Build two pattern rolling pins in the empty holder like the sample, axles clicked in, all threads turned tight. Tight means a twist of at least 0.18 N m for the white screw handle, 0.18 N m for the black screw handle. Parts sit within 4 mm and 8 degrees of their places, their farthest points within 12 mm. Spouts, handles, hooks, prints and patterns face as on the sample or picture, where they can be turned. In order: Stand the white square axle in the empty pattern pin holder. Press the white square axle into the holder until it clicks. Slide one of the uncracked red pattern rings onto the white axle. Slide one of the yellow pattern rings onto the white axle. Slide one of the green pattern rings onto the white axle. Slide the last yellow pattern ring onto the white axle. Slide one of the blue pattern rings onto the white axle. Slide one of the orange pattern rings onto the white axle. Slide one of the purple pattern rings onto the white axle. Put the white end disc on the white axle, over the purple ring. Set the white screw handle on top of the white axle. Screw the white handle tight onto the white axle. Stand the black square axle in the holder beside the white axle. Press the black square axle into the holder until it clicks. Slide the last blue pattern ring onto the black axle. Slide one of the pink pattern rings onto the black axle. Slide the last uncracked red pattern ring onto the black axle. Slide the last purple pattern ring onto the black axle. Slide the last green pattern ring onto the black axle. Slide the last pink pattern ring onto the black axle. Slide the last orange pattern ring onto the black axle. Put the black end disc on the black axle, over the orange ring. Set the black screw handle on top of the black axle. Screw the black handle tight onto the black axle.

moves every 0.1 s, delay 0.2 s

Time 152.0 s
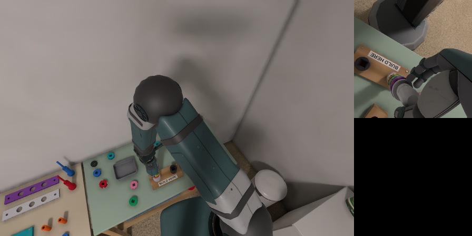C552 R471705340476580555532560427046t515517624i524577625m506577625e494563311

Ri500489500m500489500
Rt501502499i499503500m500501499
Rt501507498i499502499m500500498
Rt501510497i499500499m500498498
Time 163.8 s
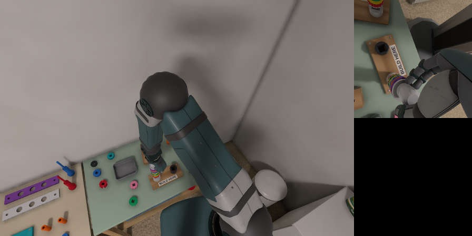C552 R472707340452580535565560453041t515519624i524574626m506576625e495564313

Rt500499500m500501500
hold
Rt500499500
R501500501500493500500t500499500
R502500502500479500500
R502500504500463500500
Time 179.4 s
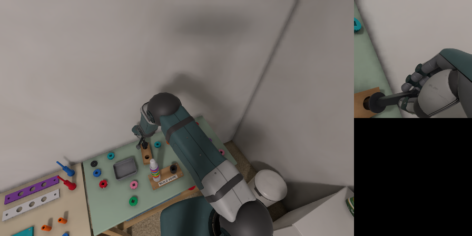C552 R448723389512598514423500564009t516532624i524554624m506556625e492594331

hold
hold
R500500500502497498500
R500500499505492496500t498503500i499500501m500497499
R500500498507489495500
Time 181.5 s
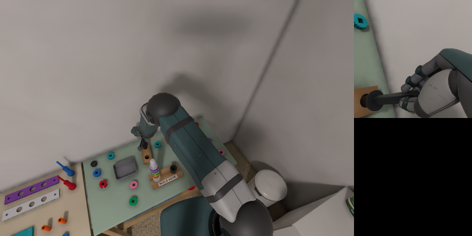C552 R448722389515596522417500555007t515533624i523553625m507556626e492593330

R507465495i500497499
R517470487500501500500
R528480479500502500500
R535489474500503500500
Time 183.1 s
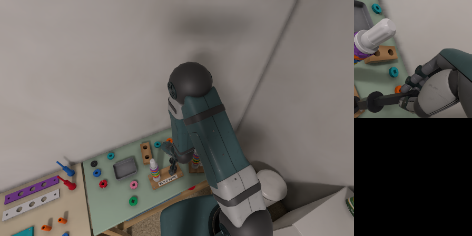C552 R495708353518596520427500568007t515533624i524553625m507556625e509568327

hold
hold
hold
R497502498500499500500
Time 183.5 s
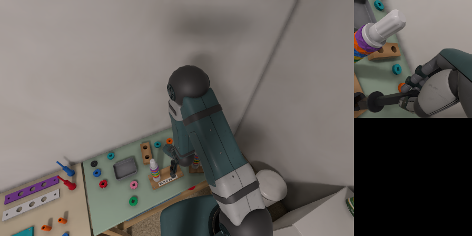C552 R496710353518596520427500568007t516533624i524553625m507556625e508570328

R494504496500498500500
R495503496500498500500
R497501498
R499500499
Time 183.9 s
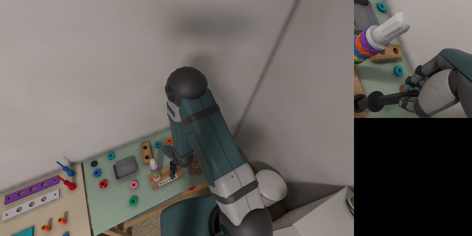C552 R494711352518596520425500566007t516533624i524553625m507556625e507572328

hold
hold
hold
hold
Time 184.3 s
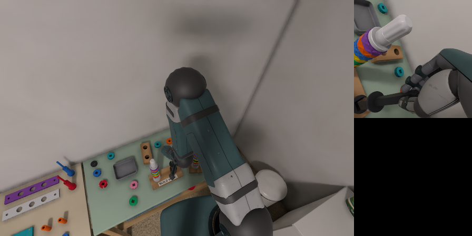C552 R494712351518596520425500566007t516533624i524553625m507556625e507572328

R501503500
R501507500
R501509502
R502510504500501500500
R502511504
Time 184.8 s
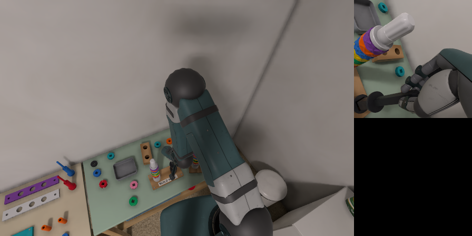C552 R494714351518596520425500566007t516533624i524553625m507556625e506574330

R502512503500501500500
R501512502
R501511500
R500506500
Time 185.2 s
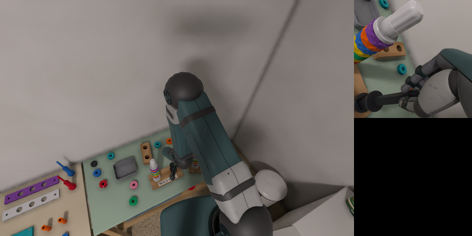C552 R495719353518596520426500567006t516533624i524553625m507556625e505580333

hold
hold
Rt500507498i500499499m499494497
Rt500502499i500499500m500498499
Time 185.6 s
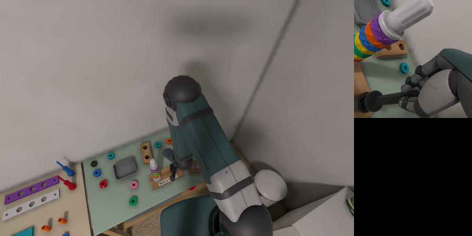C552 R495721353518596520426500567007t516533624i524553625m507556625e505581333

Rt500499500i500501500m500501500
Rt500497500i500503500m500503500
Rt500495500i500505500m500505500
Rt500484500i501520500m500519499
Rt500489500i500518500m500516499
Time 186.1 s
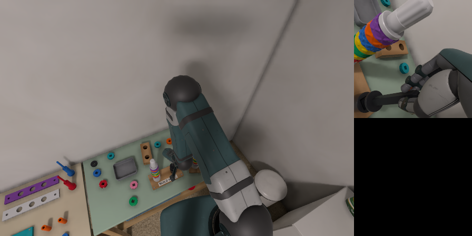C552 R495721353518596520426500567011t516530624i524555625m507558626e505581333

Rt500495500m499510500
Ri499504500
hold
R500499500
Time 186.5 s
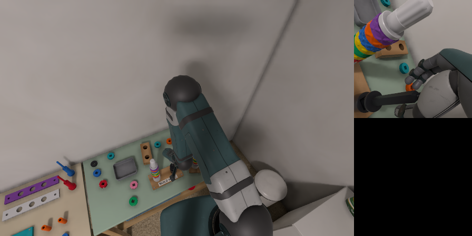C552 R495721353518596520426500567039t516520624i524573625m507574625e505581333

R500493500
R500484500
R501471500
R501461500500502502500
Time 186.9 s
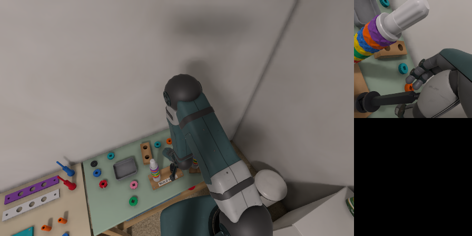C552 R495717353518596520426500567038t516520624i524573625m506574626e506578332

R502465499502509509500
R503475499504515516500
R504488500504519521500
R505498500504520523500
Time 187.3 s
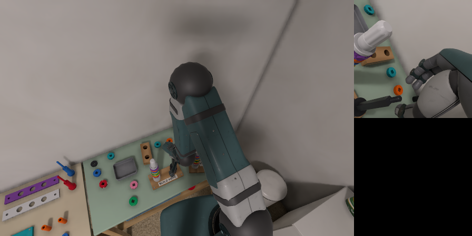C552 R495703353508597521436489576038t516520624i524573625m506574626e510566326

R505502500504517522500
R505502499504514518500
R503502499503508512500
R501501500501503505500
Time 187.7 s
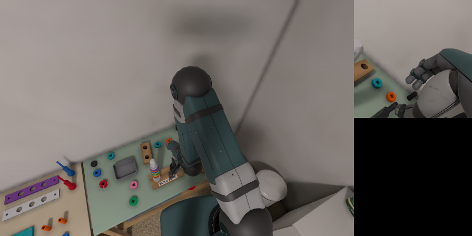C552 R496702353482594528466467588038t516520624i524573625m506574626e510575332

hold
hold
R501500500500500500500
hold
Ri500501500
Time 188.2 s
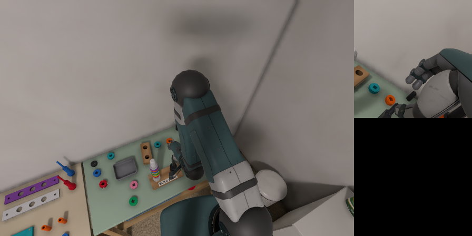C552 R496703353480594529468466589038t516520624i524573625m506574626e510577333

Rt515505501i501511500m500504501
Rt540526493i502532496m500517503
Rt550547477i502551486m500553496
Rt536562461i502554475m498569480
Rt501562455i501537476m498551479
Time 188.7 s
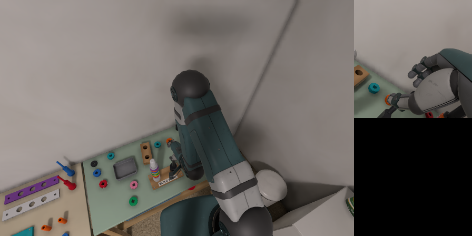C552 R496703353481594529468466589043t554542619i526605622m506596629e510577333

Rt488540470
Rt491515488i500504496m499510491
Rt500498502i496489511m499498501
Rt498485511i490460526m499461518
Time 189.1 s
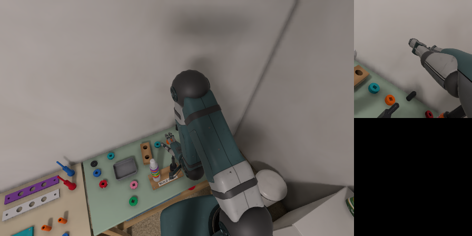C552 R496703353481594529468466589029t561601575i527641599m504648607e510577333

Rt487473513i491429527m500412506
Rt474462507i496423513m502407469
Rt466460495i499448501m503439450
R500500500t476471491i500478497
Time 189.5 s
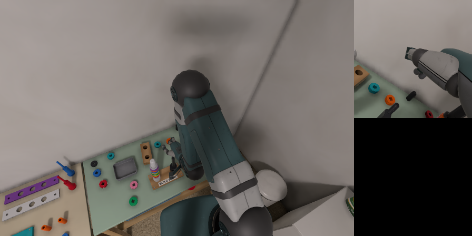C552 R496703353481594529468466589000t547576589i517575629m504564613e510577333

Rt487484495i500494499
Rt495494497i500499500m500499496
R500501500t498498499i500498499m500500498
R501506500t498498499i500496499
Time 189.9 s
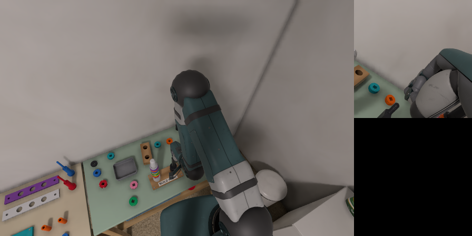C552 R496703353481594529468466589000t524547582i517553626m506543575e510577333

R502512500500501500500t498498499i500496499
R502514500t498498499
R502513500
R501512500i500499500
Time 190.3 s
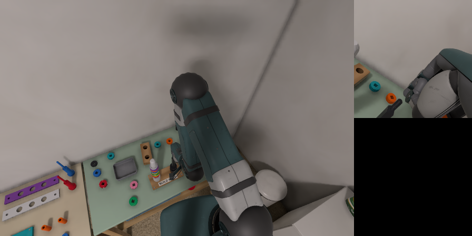C552 R497707353481594529469466589000t522545581i517549625m506543574e509582336

R500511500
R500512499
R500515500
R500516500
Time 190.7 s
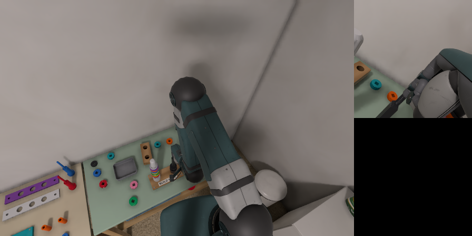C552 R496709354480593530469465588000t521544580i517548625m506543574e508586338

hold
hold
R500515501
Ri500499500
hold
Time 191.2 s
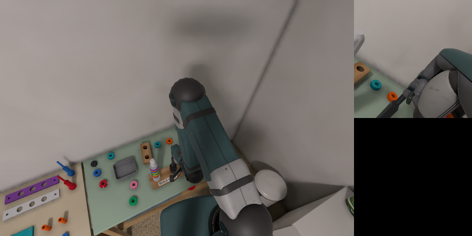C552 R496710354480593530469464588000t521544580i517549625m506543574e508587338

hold
R500508501i500498499
R500500501
R500490501i501497499
R501481500i500501500
R501483499i500500501
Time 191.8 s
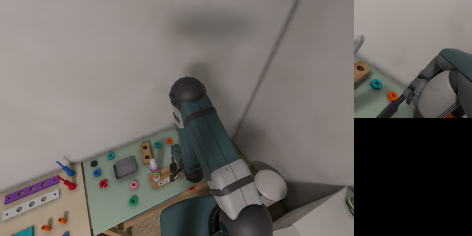C552 R497708353480594529469466589000t521544580i517548624m506543574e509583336

R500492499i500499500
R499497501i500499500
hold
Ri500501500
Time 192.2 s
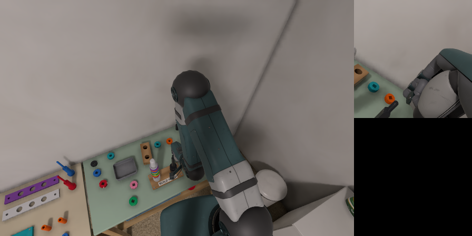C552 R497703353481594529469466589000t521544580i517547624m506543574e510578334

hold
hold
R495496501500499500500
R489489502500498500500i500502501
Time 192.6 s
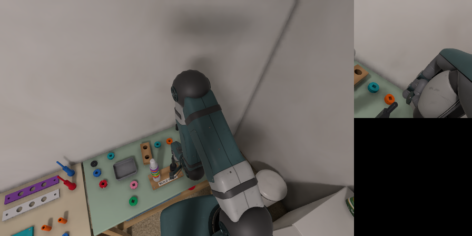C552 R497703353481594529469466589000t521544580i518546624m506543574e510578334

R479478504499496500500
R469468505497494500500
R462462505497493500500i499501500
R459460506497493500500
